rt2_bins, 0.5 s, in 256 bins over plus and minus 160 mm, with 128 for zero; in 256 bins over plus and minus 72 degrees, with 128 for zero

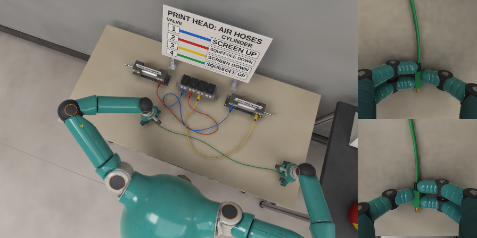R 362 -479 2, -1 0 -100, 100 2 -1, 4, tips 0 -12 129, 12 8 130, -12 10 130. L 407 251 2, 0 0 -100, -90 44 0, 4, tips 0 13 129, 12 -8 131, -12 -10 130. Base. Camera 162 -3 1238, 23 9 -97, 34 -94 -1

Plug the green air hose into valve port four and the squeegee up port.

0 128 135 156 128 128 128 255 128 125 131 128 130 130 128 130 129 125 122 156 128 128 128 254 128 126 127 128 130 127 128 130 127 128 128 128
